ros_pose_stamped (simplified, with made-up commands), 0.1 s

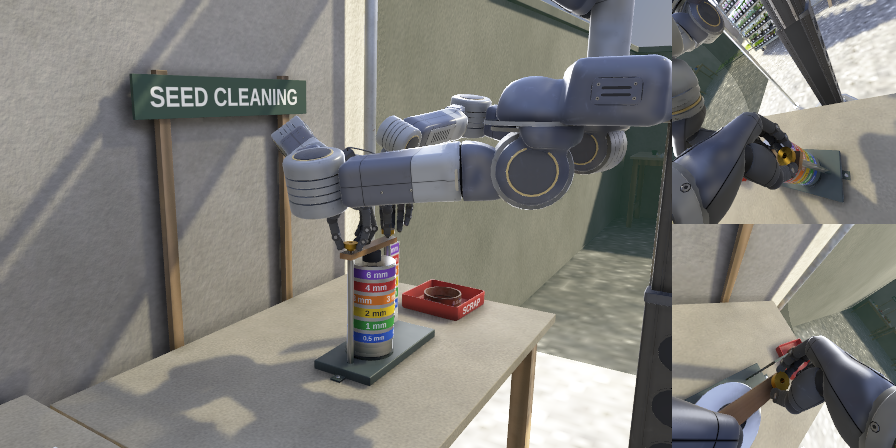R 467 -79 281, 0 -1 -100, 52 -86 1, 23, tips 16 25 125, 21 63 126, 4 63 126, -13 54 122, -28 57 109. L 464 73 278, -1 0 -100, 85 52 0, 23, tips 17 -27 124, 22 -64 126, 4 -65 125, -13 -57 122, -28 -59 109. Base. Camera -139 1008 561, 55 -81 -21, -83 -56 0
right_pose: {position: {x: 0.4665, y: -0.0793, z: 0.2808}, orientation: {x: 0.963, y: 0.268, z: 0.001, w: 0.003}}
right_gripper: {position: 0.0234}
right_thumb: {thumb_x: 0.0156, thumb_y: 0.0248, thumb_z: 0.1246}
right_index: {index_x: 0.0212, index_y: 0.0629, index_z: 0.1262}
right_middle: {middle_x: 0.0041, middle_y: 0.0633, middle_z: 0.1259}
right_ring: {ring_x: -0.0127, ring_y: 0.0544, ring_z: 0.1220}
right_little: {little_x: -0.0279, little_y: 0.0571, little_z: 0.1093}
left_pose: {position: {x: 0.4637, y: 0.0725, z: 0.2784}, orientation: {x: -0.489, y: -0.872, z: -0.001, w: 0.003}}
left_gripper: {position: 0.0227}
left_thumb: {thumb_x: 0.0169, thumb_y: -0.0266, thumb_z: 0.1243}
left_index: {index_x: 0.0221, index_y: -0.0636, index_z: 0.1258}
left_middle: {middle_x: 0.0035, middle_y: -0.0650, middle_z: 0.1250}
left_ring: {ring_x: -0.0125, ring_y: -0.0570, ring_z: 0.1220}
left_little: {little_x: -0.0276, little_y: -0.0590, little_z: 0.1091}
base: {forward: 0.0000, left: 0.0000, turn_left: 0.000}

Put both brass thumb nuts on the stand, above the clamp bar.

right_pose: {position: {x: 0.4644, y: -0.0777, z: 0.2798}, orientation: {x: 0.882, y: 0.471, z: -0.002, w: -0.001}}
right_gripper: {position: 0.0281}
right_thumb: {thumb_x: 0.0157, thumb_y: 0.0218, thumb_z: 0.1246}
right_index: {index_x: 0.0206, index_y: 0.0659, index_z: 0.1262}
right_middle: {middle_x: 0.0041, middle_y: 0.0668, middle_z: 0.1259}
right_ring: {ring_x: -0.0127, ring_y: 0.0590, ring_z: 0.1220}
right_little: {little_x: -0.0279, little_y: 0.0617, little_z: 0.1093}
left_pose: {position: {x: 0.4624, y: 0.0705, z: 0.2783}, orientation: {x: -0.292, y: -0.956, z: -0.002, w: 0.000}}
left_gripper: {position: 0.0283}
left_thumb: {thumb_x: 0.0157, thumb_y: -0.0226, thumb_z: 0.1243}
left_index: {index_x: 0.0221, index_y: -0.0662, index_z: 0.1258}
left_middle: {middle_x: 0.0035, middle_y: -0.0685, middle_z: 0.1250}
left_ring: {ring_x: -0.0126, ring_y: -0.0616, ring_z: 0.1220}
left_little: {little_x: -0.0276, little_y: -0.0637, little_z: 0.1091}
base: {forward: -0.0001, left: -0.0003, turn_left: 0.000}
